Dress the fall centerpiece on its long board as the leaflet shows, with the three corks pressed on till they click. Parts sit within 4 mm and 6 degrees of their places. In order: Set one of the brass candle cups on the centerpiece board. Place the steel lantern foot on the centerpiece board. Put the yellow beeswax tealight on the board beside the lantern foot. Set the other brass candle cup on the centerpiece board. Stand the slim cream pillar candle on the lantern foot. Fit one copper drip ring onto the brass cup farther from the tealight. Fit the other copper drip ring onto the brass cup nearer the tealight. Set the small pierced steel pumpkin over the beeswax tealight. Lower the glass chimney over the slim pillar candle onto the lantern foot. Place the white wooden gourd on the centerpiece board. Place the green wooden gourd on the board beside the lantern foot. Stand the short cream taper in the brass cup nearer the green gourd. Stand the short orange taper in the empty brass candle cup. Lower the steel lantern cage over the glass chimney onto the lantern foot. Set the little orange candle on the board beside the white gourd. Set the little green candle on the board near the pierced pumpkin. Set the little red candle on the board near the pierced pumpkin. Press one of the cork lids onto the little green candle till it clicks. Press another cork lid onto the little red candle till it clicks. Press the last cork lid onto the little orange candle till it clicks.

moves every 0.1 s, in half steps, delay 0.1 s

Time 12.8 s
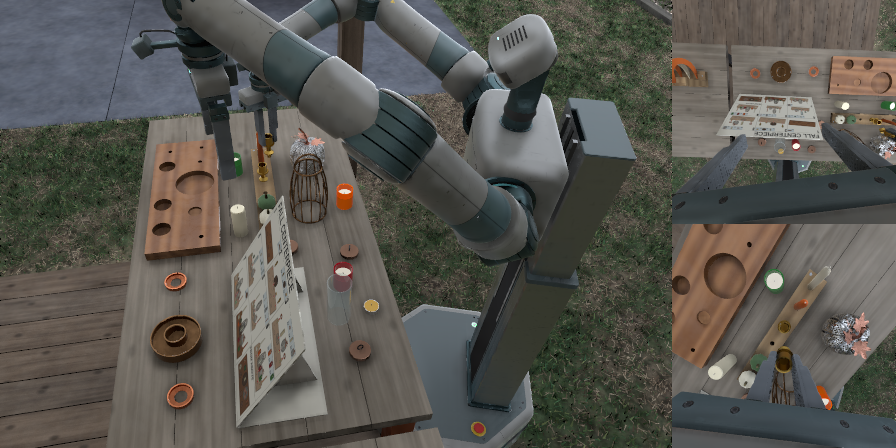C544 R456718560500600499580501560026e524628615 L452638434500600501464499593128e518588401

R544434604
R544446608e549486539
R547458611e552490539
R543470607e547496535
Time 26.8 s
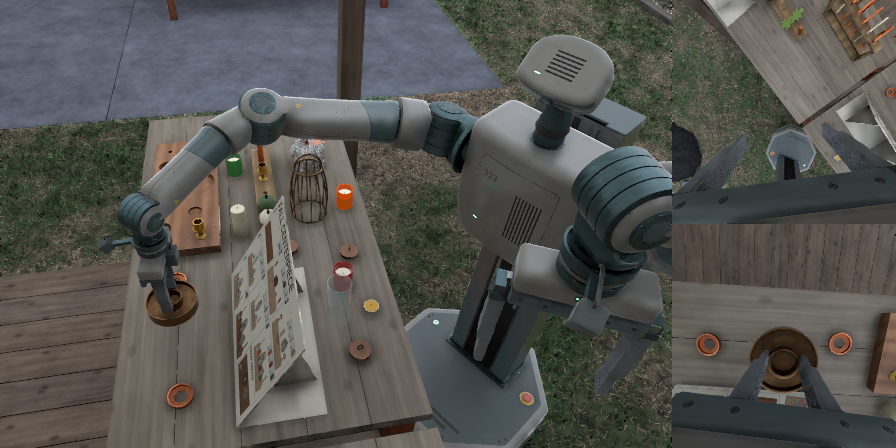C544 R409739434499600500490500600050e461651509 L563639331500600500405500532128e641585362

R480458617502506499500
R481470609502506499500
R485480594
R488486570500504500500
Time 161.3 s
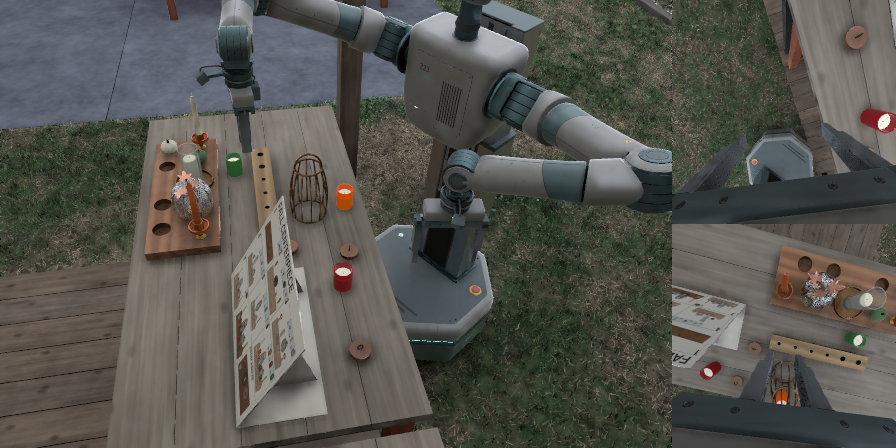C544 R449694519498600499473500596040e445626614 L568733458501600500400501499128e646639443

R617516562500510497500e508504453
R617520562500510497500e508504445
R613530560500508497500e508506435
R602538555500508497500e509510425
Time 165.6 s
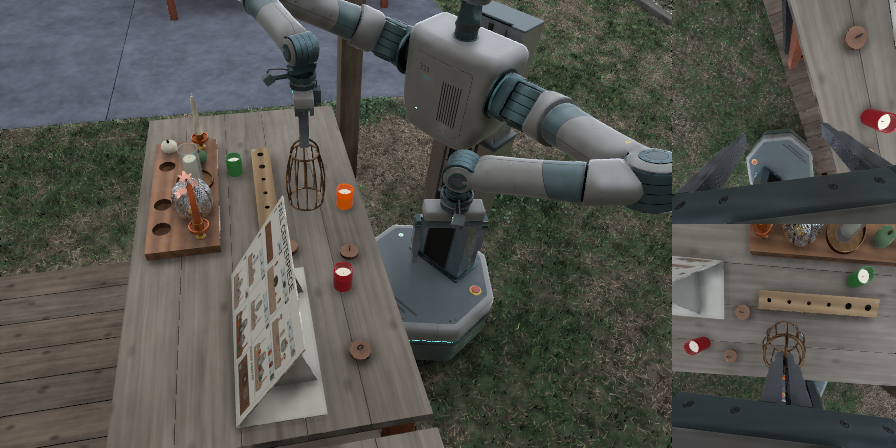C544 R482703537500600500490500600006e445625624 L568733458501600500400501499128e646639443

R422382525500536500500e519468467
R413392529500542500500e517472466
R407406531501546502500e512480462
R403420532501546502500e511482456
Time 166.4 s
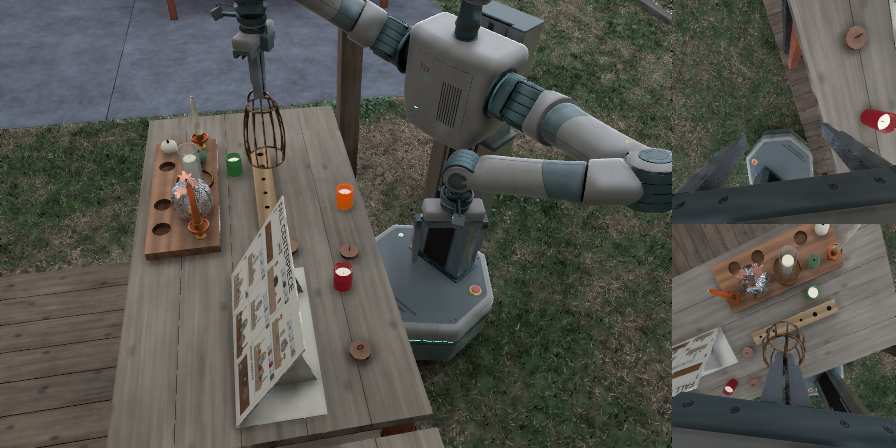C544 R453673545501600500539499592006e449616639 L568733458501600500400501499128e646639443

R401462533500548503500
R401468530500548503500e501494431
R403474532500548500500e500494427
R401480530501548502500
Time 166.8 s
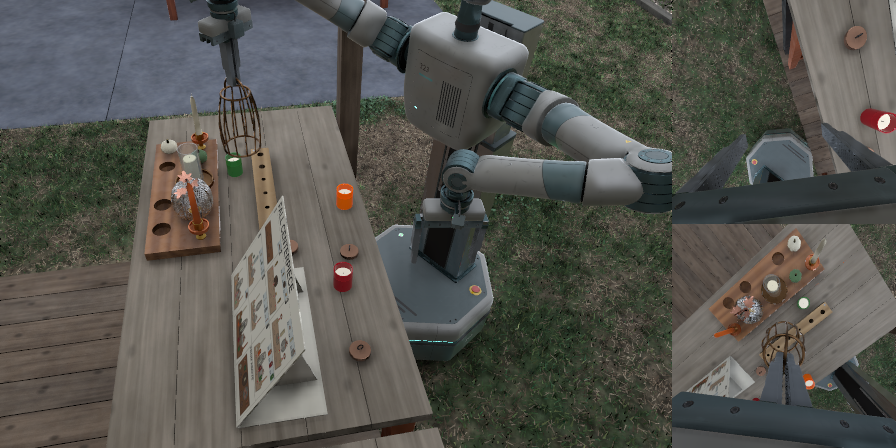C544 R436668550501600500563500578006e449616642 L568733458501600500400501499128e646639443

R401484533501548502500
R400488531501548502500
R400494531500546503500
R401500530500546503500
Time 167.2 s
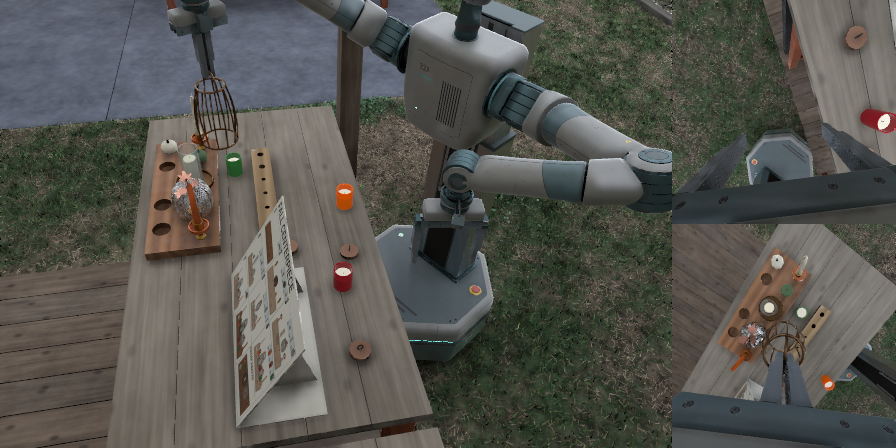C544 R419666554501600500582499557006e449616642 L568733458501600500400501499128e646639443

R403504532500546503500
R403512532501548502500
R409532530501544502500
R422556525501538502500e482534412
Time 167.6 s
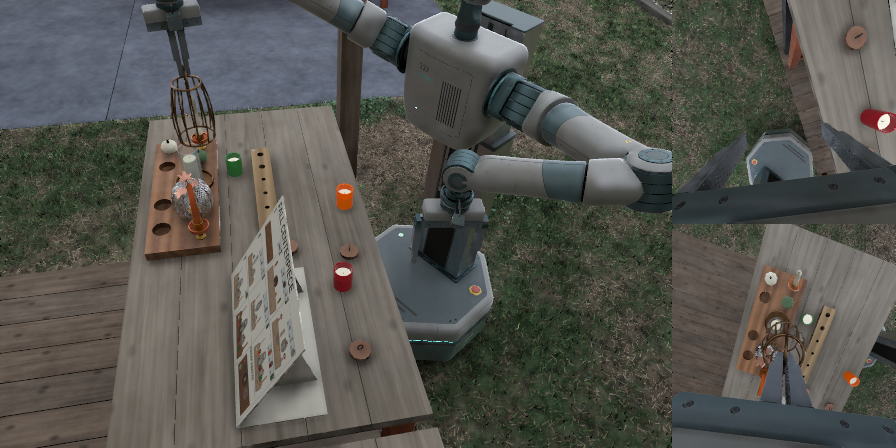C544 R403667559501600500595499532006e448618638 L568733458501600500400501499128e646639443

R448588520501524502500e479544432
R475610513e478552447
R491620509500504500500e477558453
R499614506e477558450
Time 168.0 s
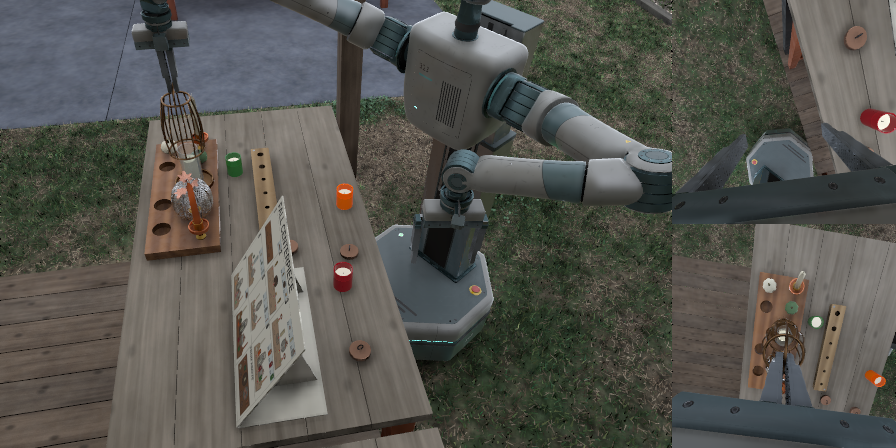C544 R394683561500600501598500518006e445624638 L568733458501600500400501499128e646639443

R501596504e480550443
R501576504e482542437
R499550506e487530433
R499528506
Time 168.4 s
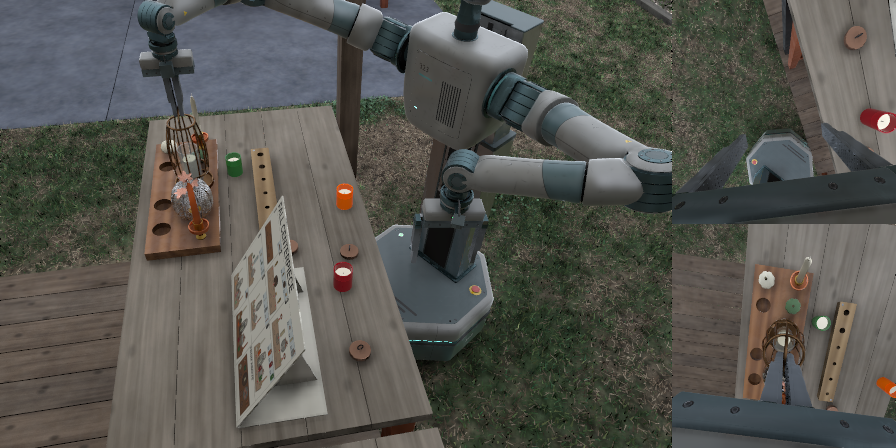C544 R394700561500600500598500518006e442631641 L568733458501600500400501499128e646639443

R500510507
R499500506
hold
hold
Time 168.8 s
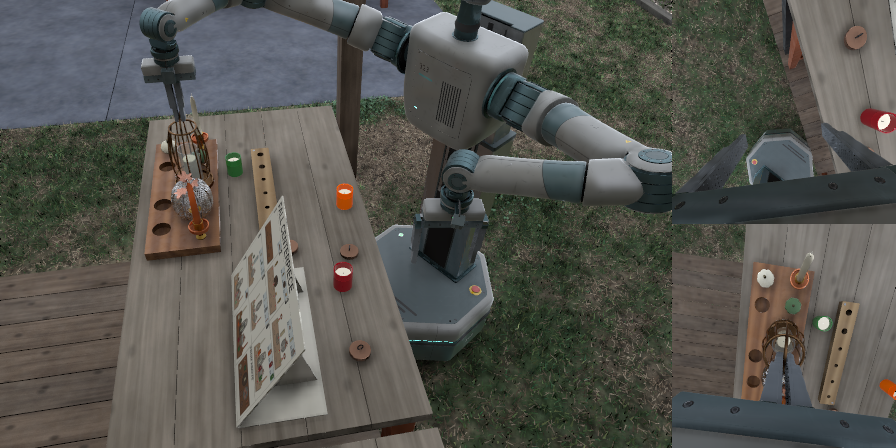C544 R394703561500600500598500518006e442633641 L568733458501600500400501499128e646639443

hold
R498508504
R498520504
R498524504
R499518506
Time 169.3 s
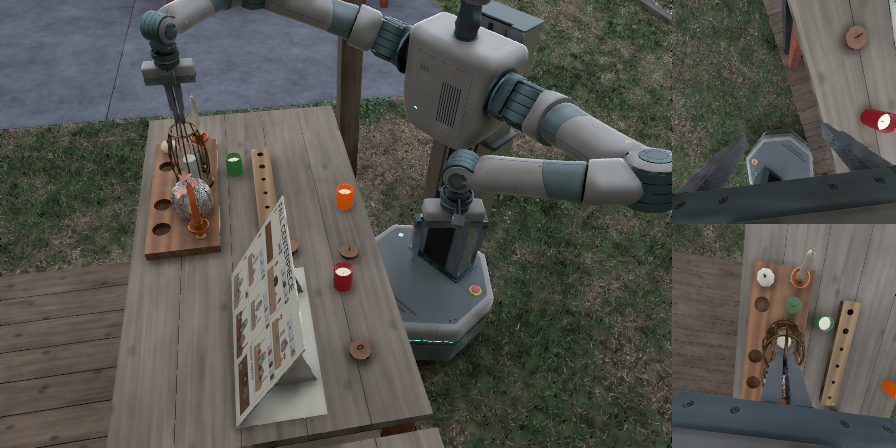C544 R394706561500600500598500518006e441634641 L568733458501600500400501499128e646639443

R499514506
R499514506
R499516506
R499518506
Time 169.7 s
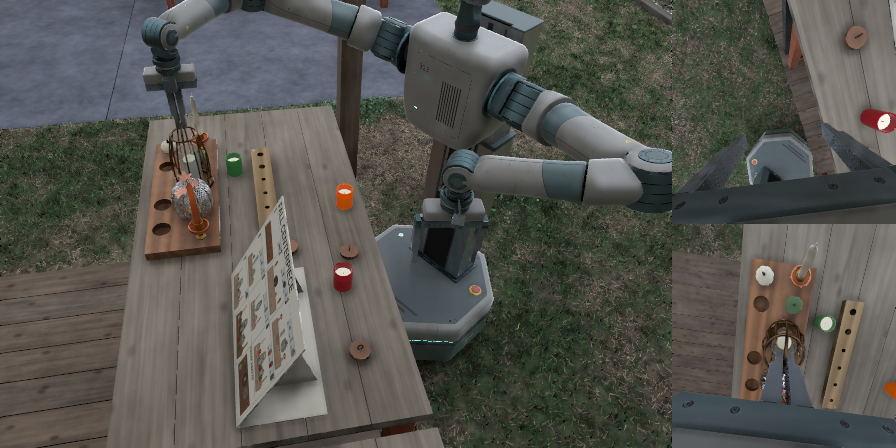C544 R394709561500600500598500518006e441636641 L568733458501600500400501499128e646639443

hold
hold
hold
R499500506500500500518
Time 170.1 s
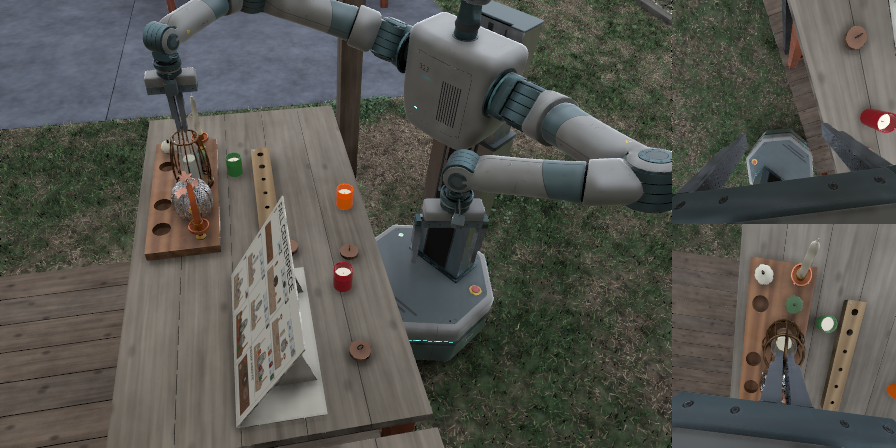C544 R394712561500600500598500518006e440637641 L568733458501600500400501499128e646639443

hold
hold
hold
R497490507
R497468507
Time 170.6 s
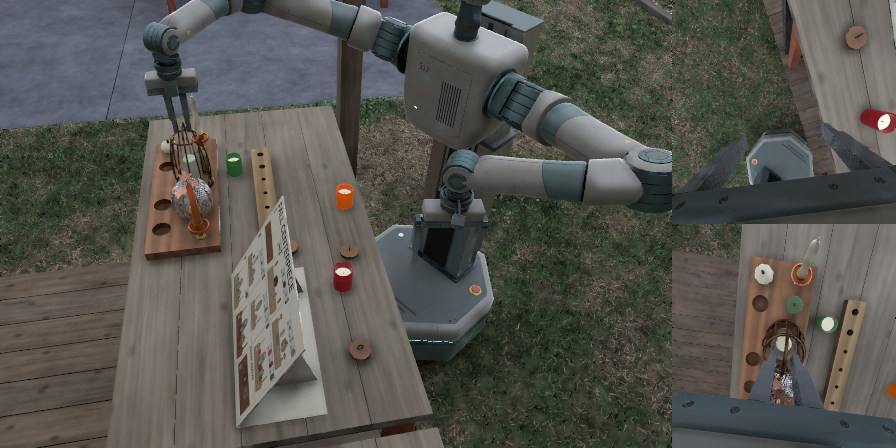C544 R395712561500600500598500518024e440637641 L568733458501600500400501499128e646639443

R501442504
R516412501500496500500
R537400501500488500500
R574410497500476500500e512458450
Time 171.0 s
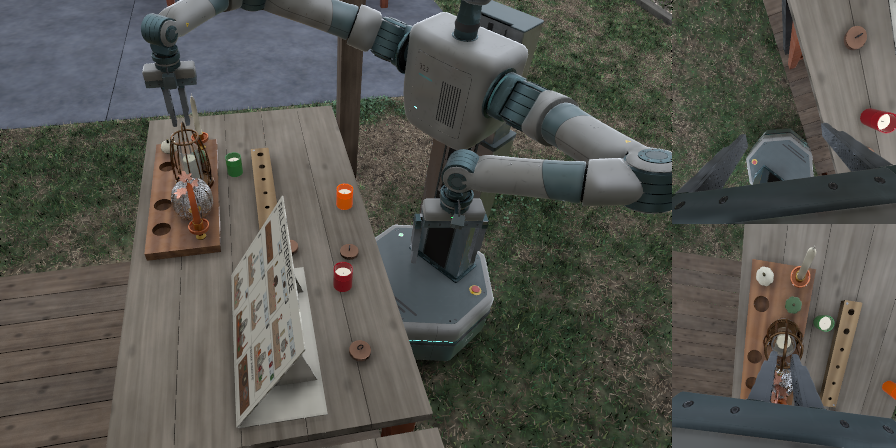C544 R395705560500600500598500519024e441634642 L568733458501600500400501499128e646639443

R606436494500468500500e511462460
R627462489500462500500
R636478488500458500510
R638488488500456497500
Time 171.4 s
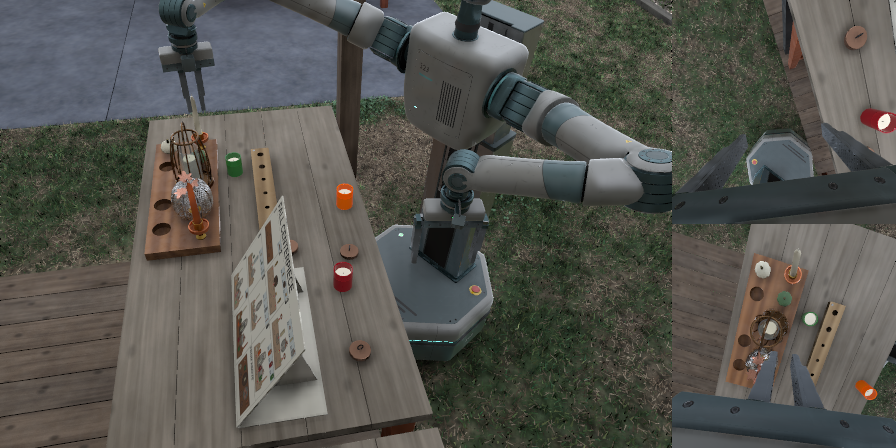C544 R411693558499600500594501535024e444627647 L568733458501600500400501499128e646639443

R640496487500456497511
R640504487500458497500e499482425
R640510487500458497511
R641516489500458497500
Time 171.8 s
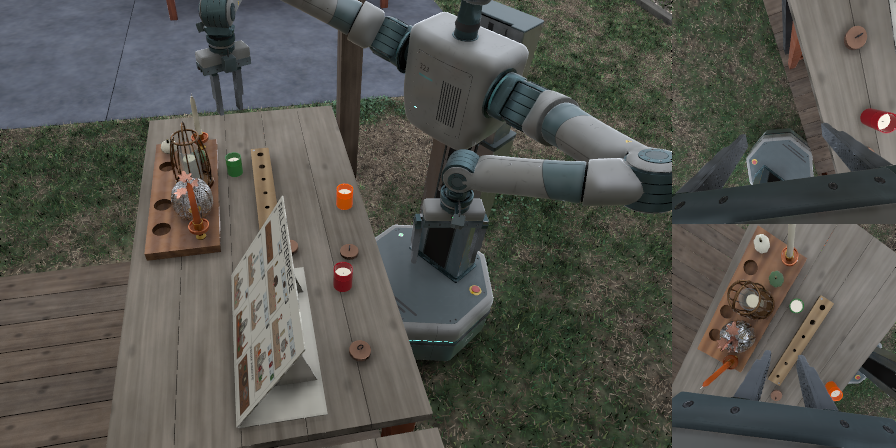C544 R435692555499600500582501558045e446625650 L568733458501600500400501499128e646639443

R638522488500458497511
R637530489500458497500e495488381
R636536488500458497505e496488369
R633544487499458496500e498492357
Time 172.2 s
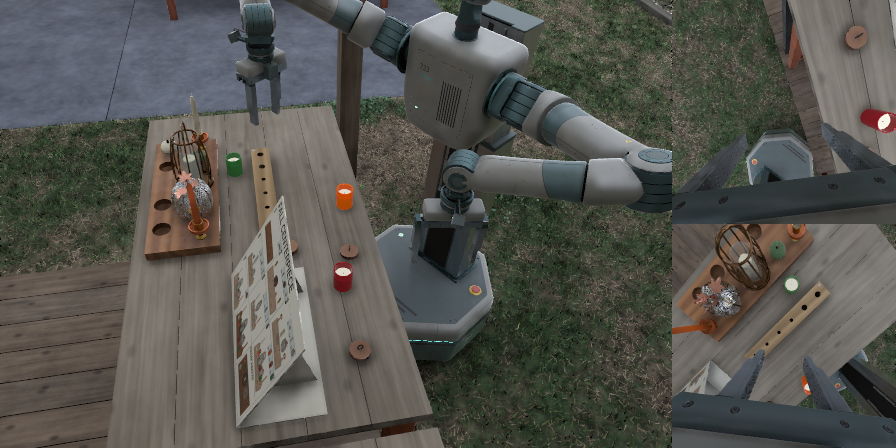C544 R458696552498600500565501576067e446623647 L568733458501600500400501499128e646639443

R630550487499460496500
R626560487499462496500
R622568490500464497500
R615580490500464497500
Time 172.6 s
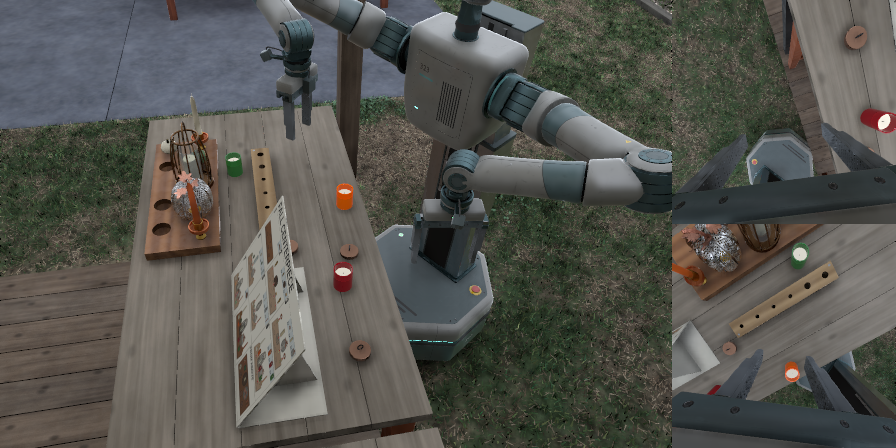C544 R481705549499600500545501589072e446621636 L568733458501600500400501499128e646639443

R608588490499466498500e509532308
R596598491498470497500e514552304
R586606493499474496500e515566309
R568610496500480497500
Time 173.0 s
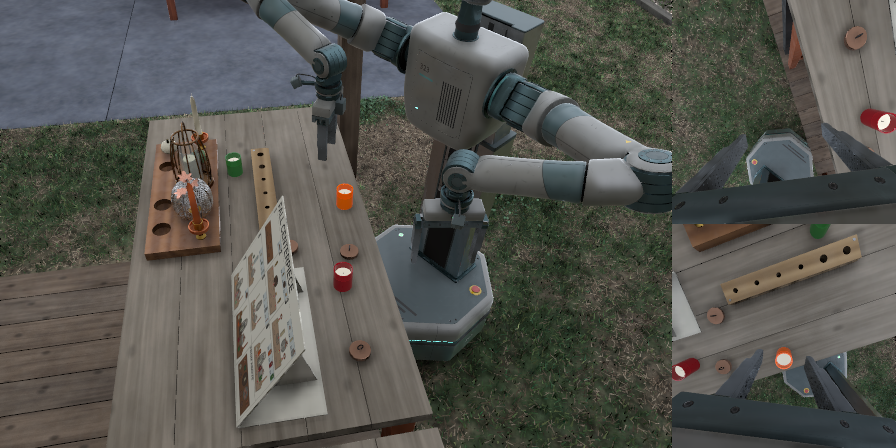C544 R499720546498600500526500596072e446623618 L568733458501600500400501499128e646639443

R550608499499484498500
R533594501499490498500
R520576503
R506552505e517572405
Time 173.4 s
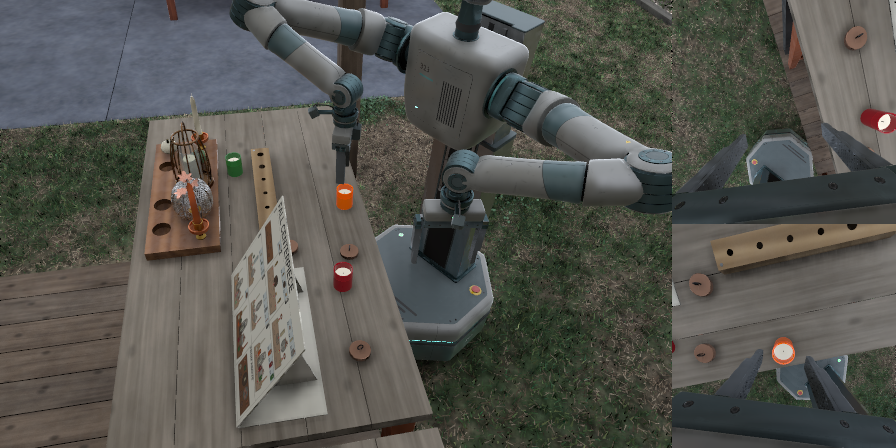C544 R510739545499600500516500599072e446633601 L568733458501600500400501499128e645639443

R501530504e519554419
R498512504
hold
hold
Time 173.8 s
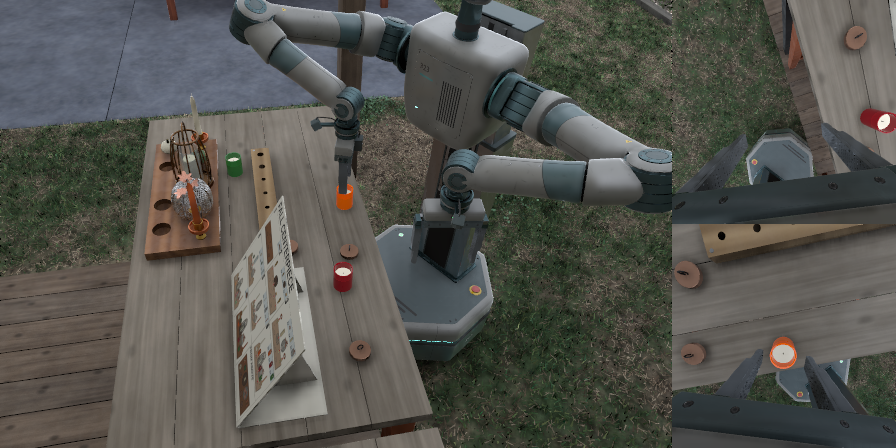C544 R511747545500600500515500599072e446638597 L568733458501600500400501499128e645639443

hold
R500524503
R498548501
R498558501
R497546502
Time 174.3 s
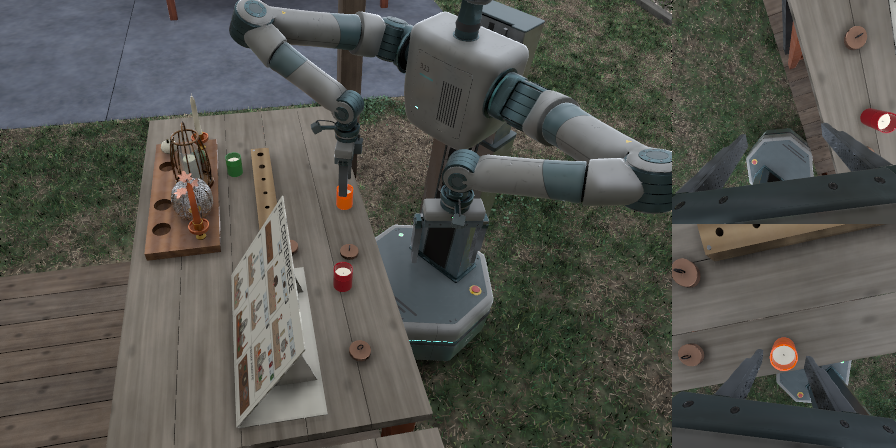C544 R511751545500600500515500599072e445641596 L568733458501600500400501499128e645639443

R498528504
R499514506
hold
hold
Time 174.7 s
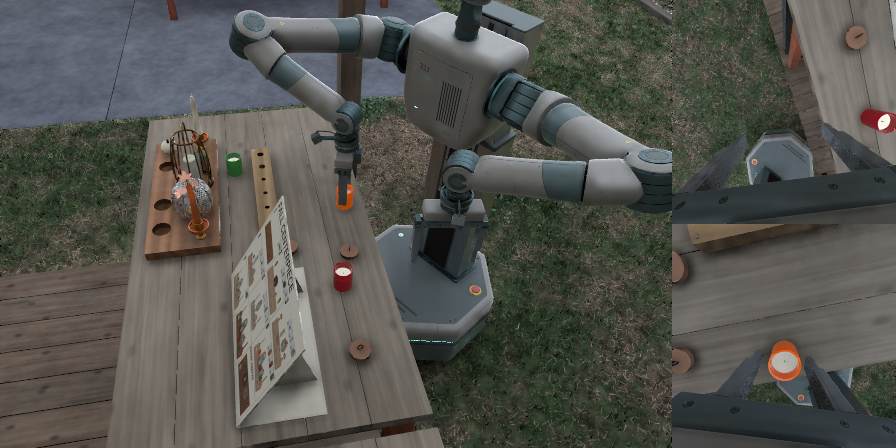C544 R511757544500600500515500599072e445647593 L568733458501600500400501499128e645639443

hold
R498496504500500500460
R498496504500500500460
R498496504500500500460
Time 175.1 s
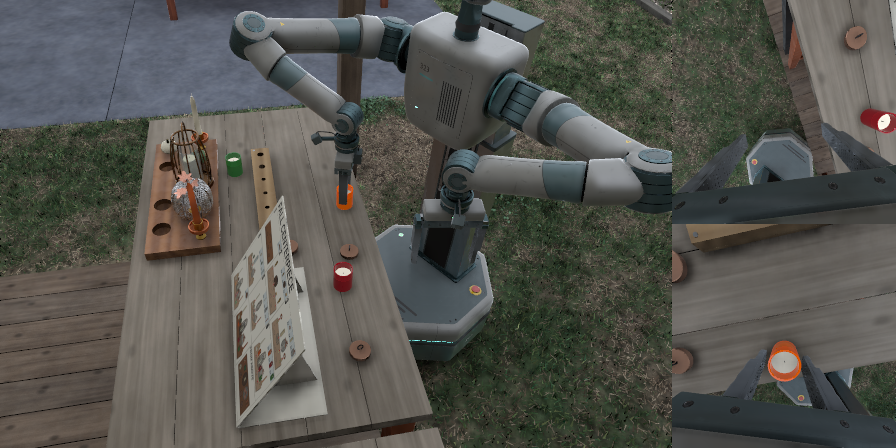C544 R511758545500600500515500599049e445648593 L568733458501600500400501499128e645639443

R498498504500500500490
R497492507500500500490
R496470508500500500490e524504447
R491442509
R479408515500498500500
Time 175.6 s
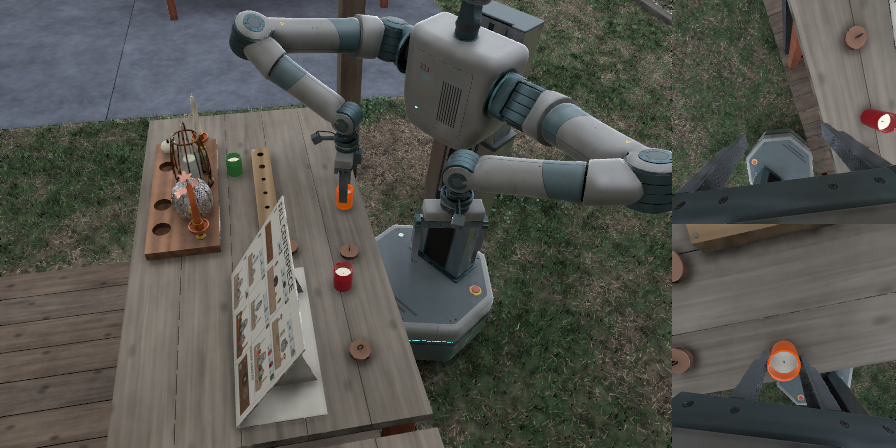C544 R511757545500600500515500599049e445647594 L568733458501600500400501499128e645639443

R466386524500498500500
R444378539500496500500e504446541
R427384549500496500500e500454559
R411396558500496500500e496470571
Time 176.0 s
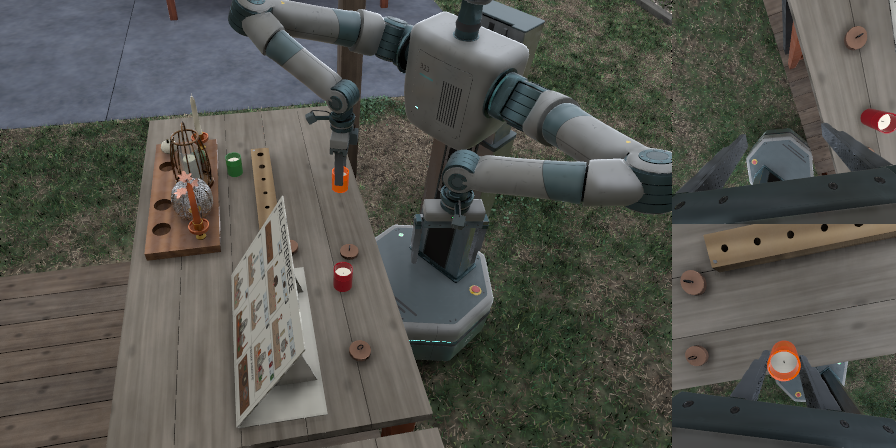C544 R506740548500600500514500599049e444634606 L568733458501600500400501499128e645639443

R401406560500496500500e495486572
R393416563500494500500e495498569
R386422563503494500500e495506559
R380430565503494500500e497512551
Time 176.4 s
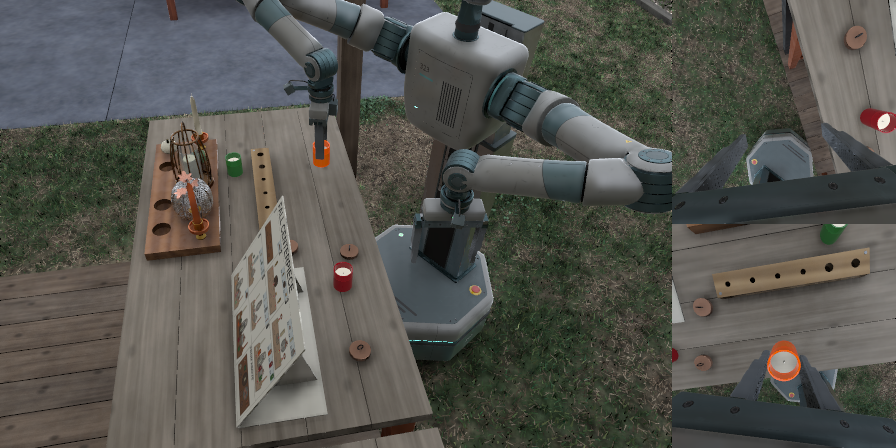C544 R491724557500600499511501599049e443628634 L568733458501600500400501499128e646639443

R376436563501494502500e499514540
R371442564501494502500e498518526
R367448562502494503500e498512511
R364454557502494503500
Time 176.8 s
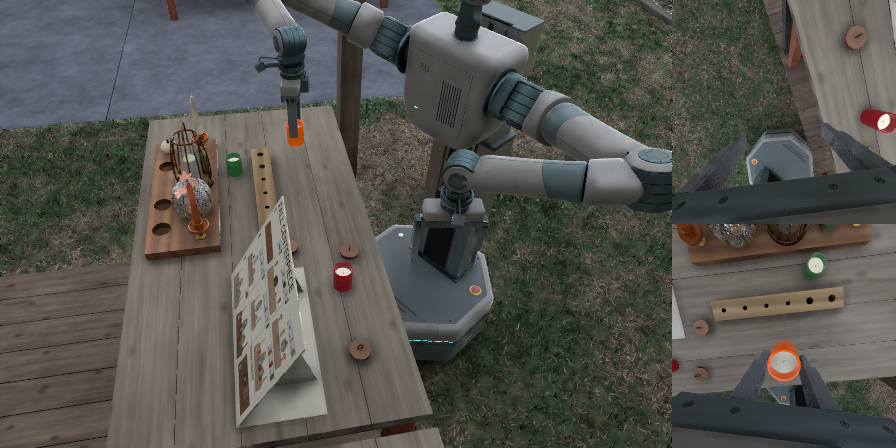C544 R472714567501600499506501600049e445632658 L568733458500600500400500499128e646639443

R361458553502494503500
R360462547501494502500
R356466542501494502500e485500454
R354472536501494502500e482490439
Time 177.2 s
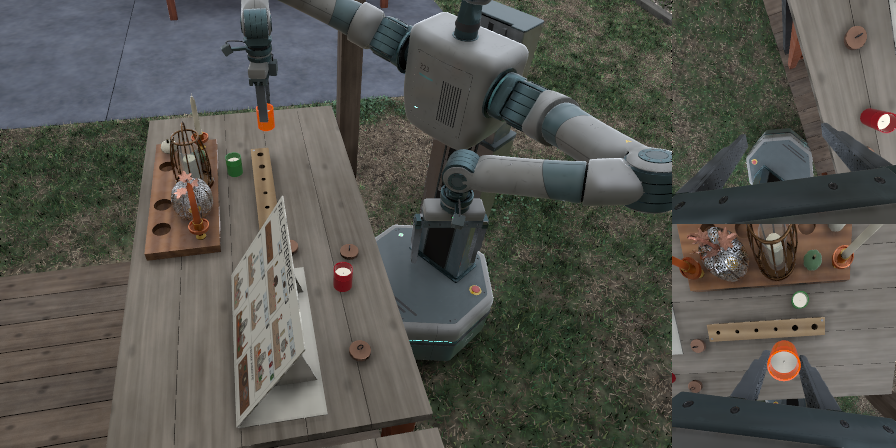C544 R449707575501600499502501600049e447638671 L568733458501600500400501499128e646639443

R353474530502494503500
R352478526502494503500
R351482521502494503500
R349486515502494503500
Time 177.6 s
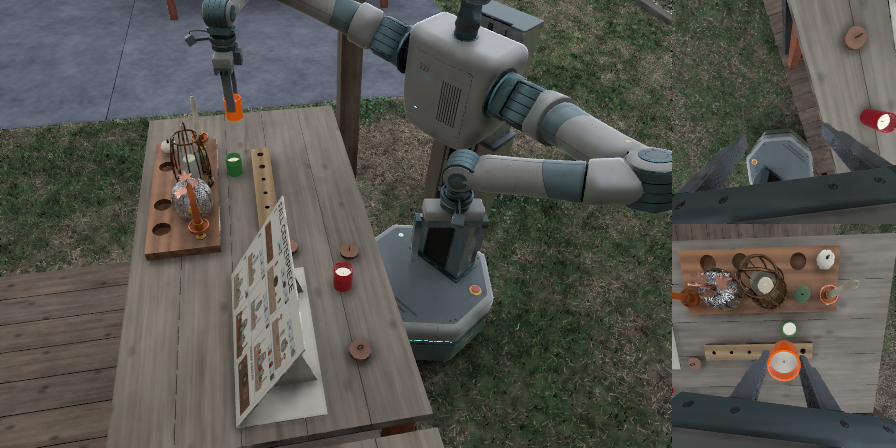C544 R426703580501600499498501600049e447639672 L568733458500600500400500499128e646639443

R349488511502494503500
R350492505501494504500e467488369
R352498501501492504500e466492355
R360520498
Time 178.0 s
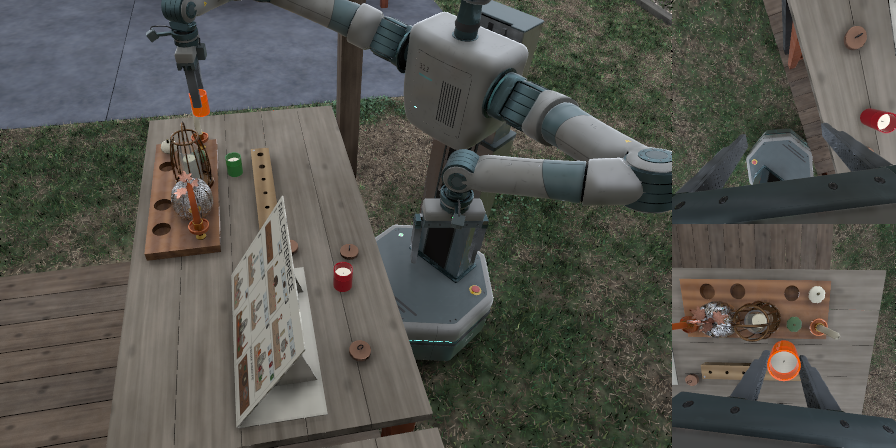C544 R401701581502600499494501600049e444639663 L568733458501600500400501499128e646639443

R370546499503494505500
R392582500
R414608499502496503500
R437626500
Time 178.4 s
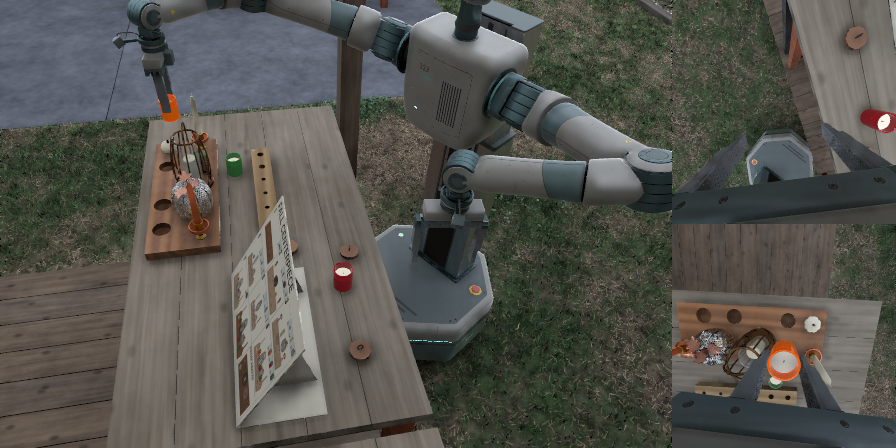C544 R379707580501600499490501600049e440641648 L568733458501600500400501499128e646639443

R452634502
R467632501501498504500
R478626503
R487606502
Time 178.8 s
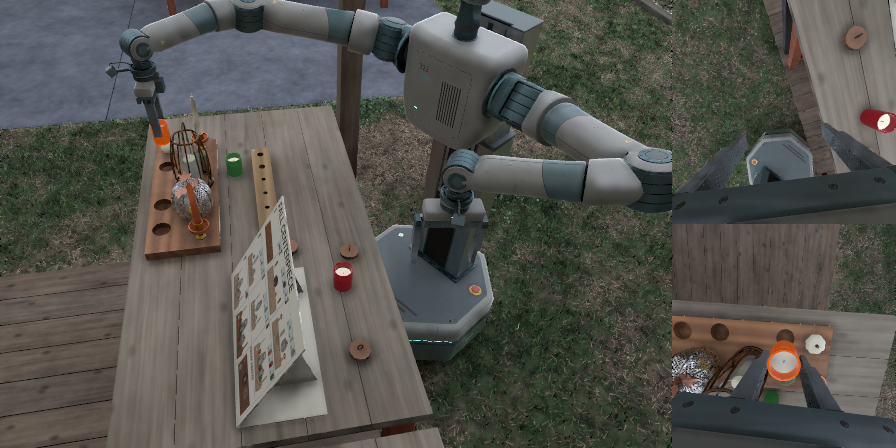C544 R370729580501600499489501599049e437652640 L568733458501600500400501499128e646639443

R493586505e491558418
R498556504e495540423
R499532506
R501512504500500500500
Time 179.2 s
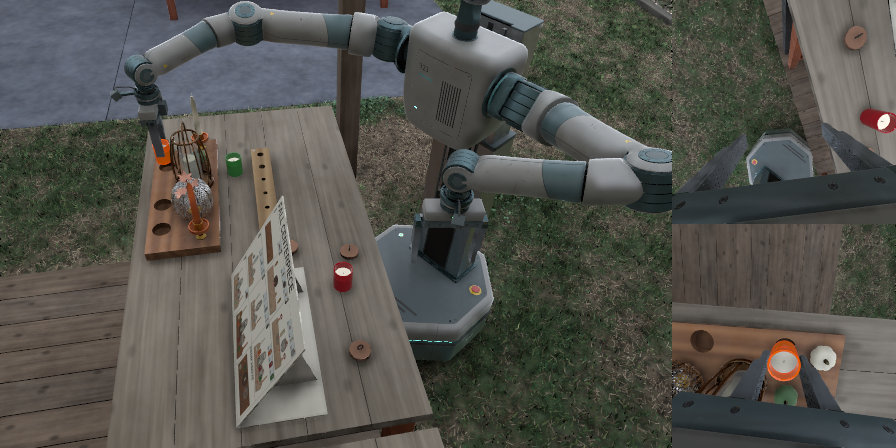C544 R368745580500600500489500599049e436660638 L568733458501600500400501499128e646639443

hold
hold
hold
hold
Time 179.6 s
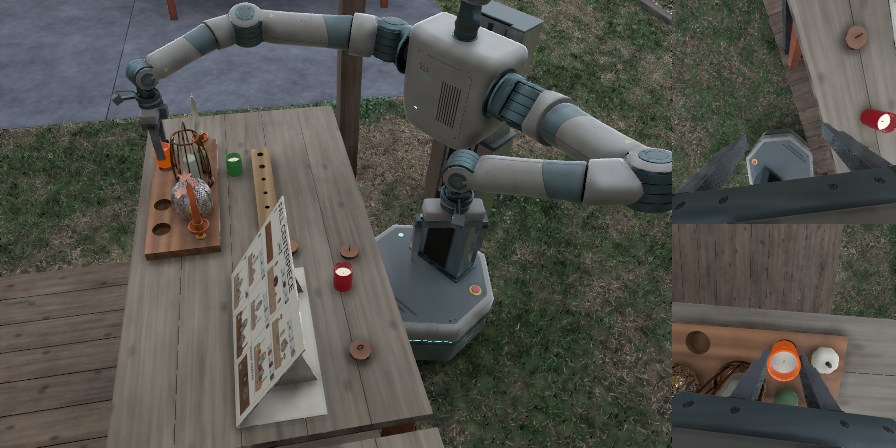C544 R368747580500600500488500599049e436661637 L568733458501600500400501499128e646639443

hold
R502498506
hold
R502498506
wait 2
R502500506
R504504509
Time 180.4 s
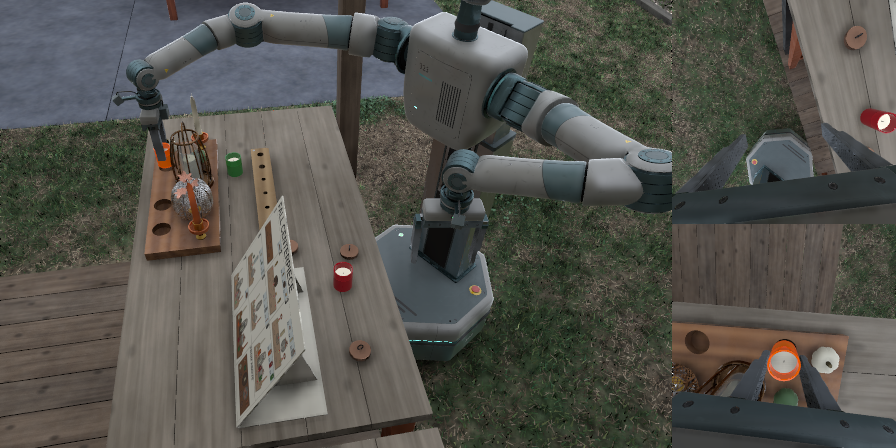C544 R368748580500600500488500599049e436661637 L568733458501600500400501499128e646639443

R502508510
R501510509
R499516506
R501524504
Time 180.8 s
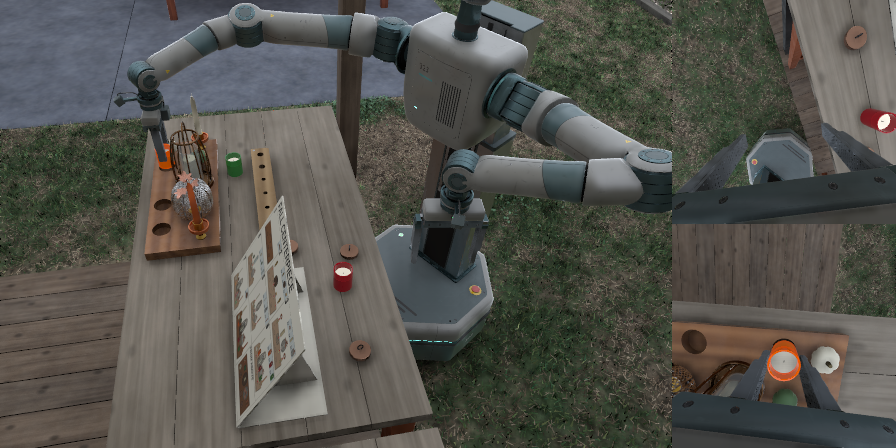C544 R369749580500600500489500599049e436661638 L568733458501600500400501499128e646639443

R501528504
R501528504
R501518504
hold
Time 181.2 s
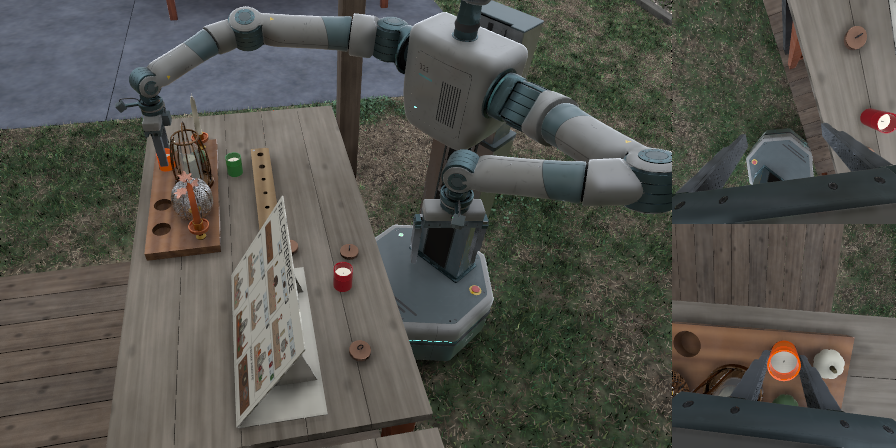C544 R369754580500600500488500599049e436664637 L568733458501600500400501499128e646639443

hold
R499500506
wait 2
R502496503
hold
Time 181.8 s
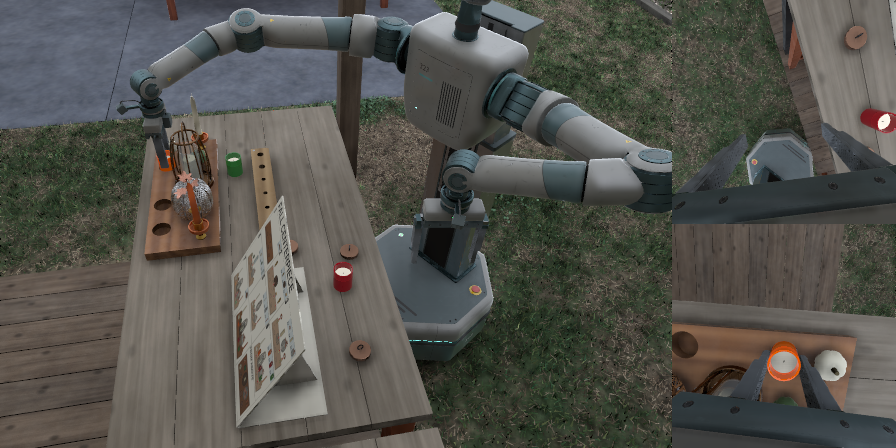C544 R369755580500600500488500599049e436665637 L568733458501600500400501499128e646639443

hold
hold
R504496502
hold
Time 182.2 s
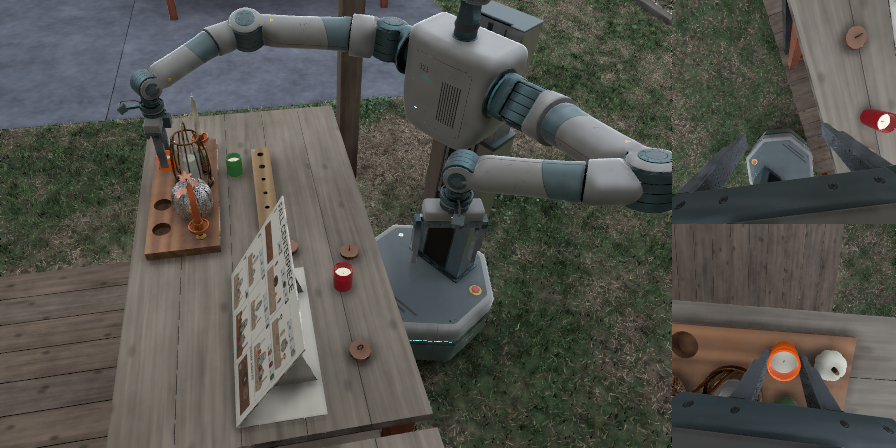C544 R369755580500600500488500599049e436664637 L568733458501600500400501499128e646639443

hold
hold
R503496505499500498518
hold
hold
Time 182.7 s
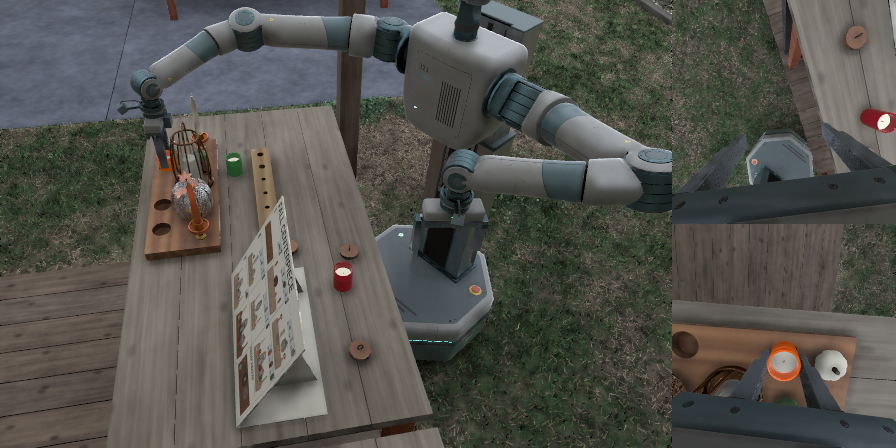C544 R369755580499600500488500599061e436664638 L568733458501600500400501499128e646639443

R499498506500500500500
R499494506
R497474507
R496446508
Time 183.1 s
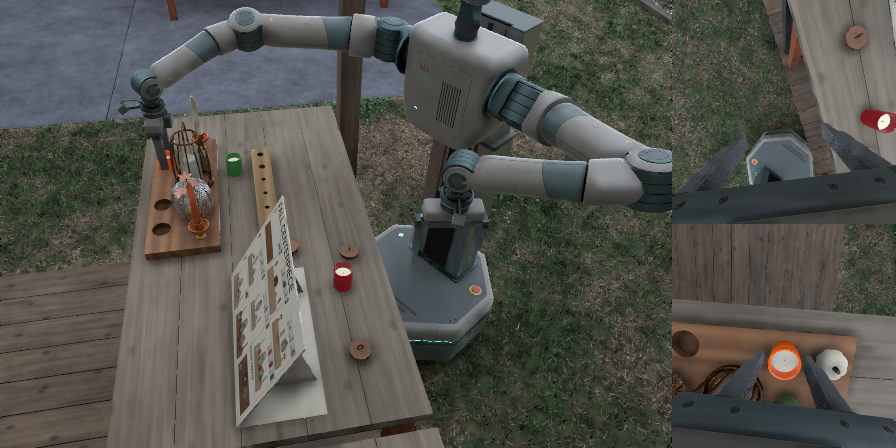C544 R369755580500600500488500599067e436664638 L568733458501600500400501499128e646639443

R499412508
R503386508
R511372509
R524370513
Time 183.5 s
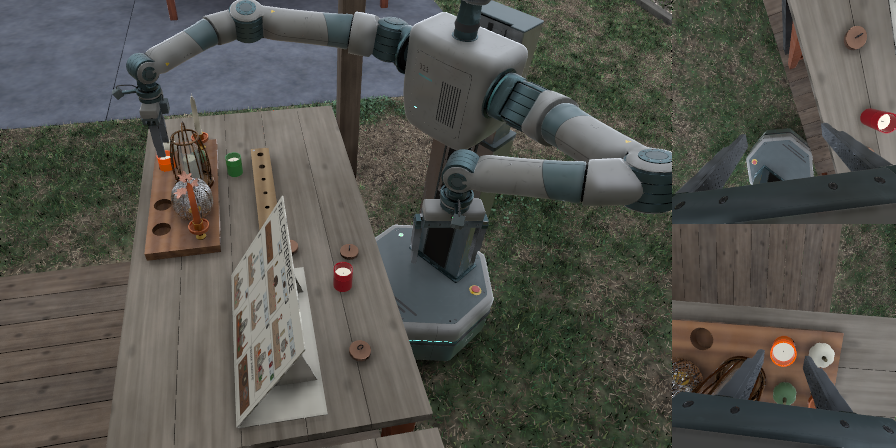C544 R369740580499600499488501599067e436659640 L568733458501600500400501499128e646639443

R535374519
R549378524e508442494
R562386530e509448506
R576398535e512454516
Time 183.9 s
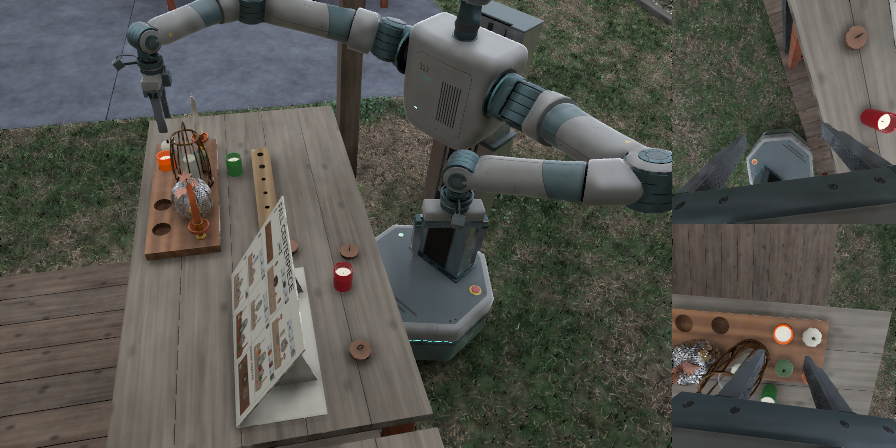C544 R376719583499600499488500599067e438648648 L568733458501600500400501499128e646639443

R590416542
R601436546
R612464551
R617488552
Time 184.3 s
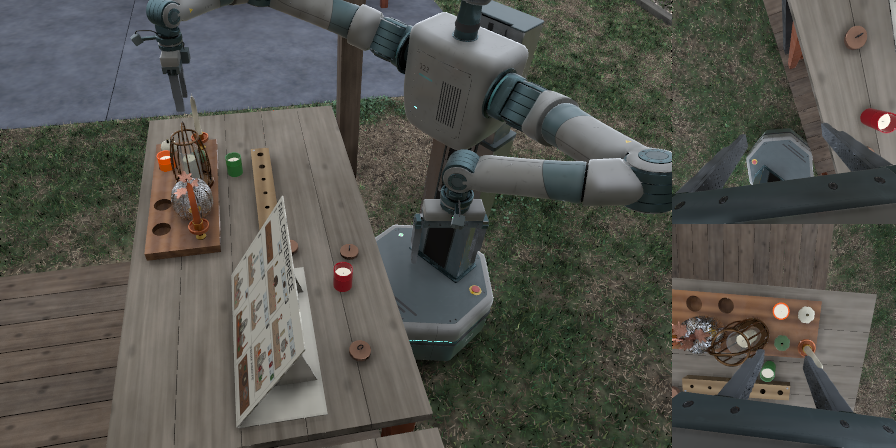C544 R392706589498600500488500599067e443642663 L568733458501600500400501499128e646639443

R617510552e511512536
R616528550e509516530
R612546548e506518523
R605562546
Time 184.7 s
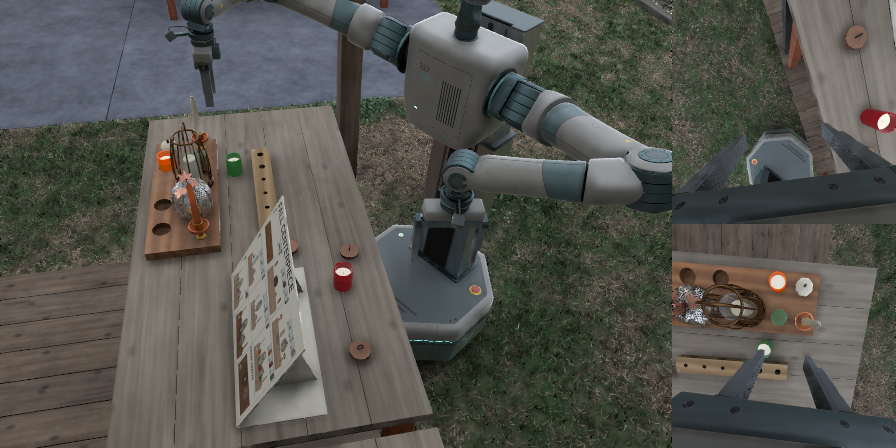C544 R412708596498600500488500599067e449646680 L568733458501600500400501499128e646639443

R593578542
R577588536
R554588528
R534578520
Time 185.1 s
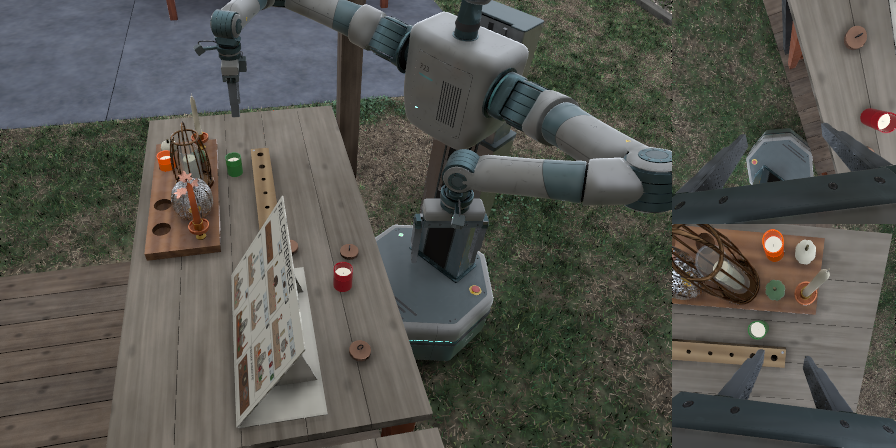C544 R427722602499600500488500599067e454654691 L568733458501600500400501499128e646639443

R518558512
R506540508
R502520506
hold
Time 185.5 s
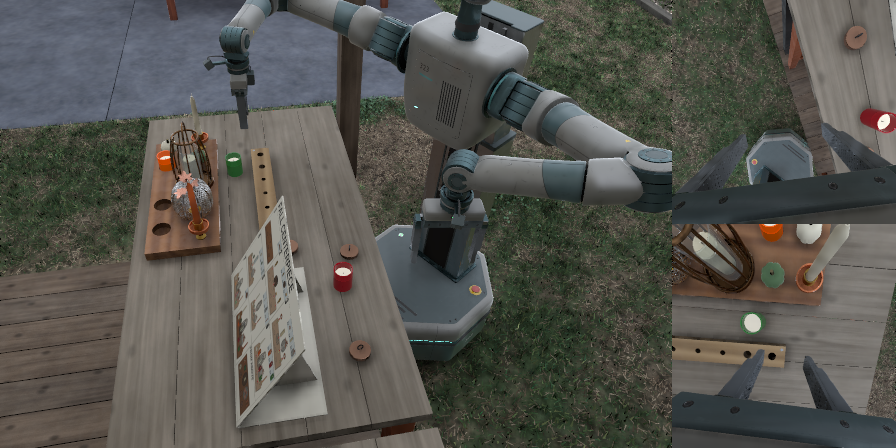C544 R431732604500600500488500599067e455659694 L568733458501600500400501499128e646639443

hold
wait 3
R495494506
R492494506
hold
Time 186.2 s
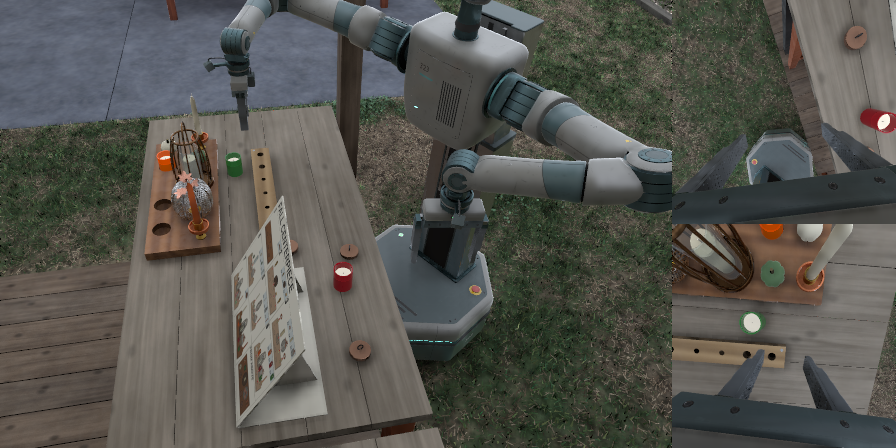C544 R431733604500600500488500599067e455659694 L568733458501600500400501499128e646639443

hold
hold
hold
B504506504
B513518512
